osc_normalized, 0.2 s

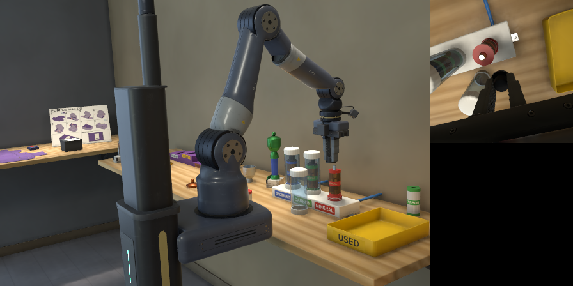R 483 4 195, 1 1 -100, 1 -100 -1, 21. Base. Camera -588 -1045 503, 51 84 -16, 85 -52 -5

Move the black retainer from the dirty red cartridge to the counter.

[-0.093, -0.057, -0.124, -0.012, -0.001, 0.000, 0.99, 0.000, 0.000, 0.000]
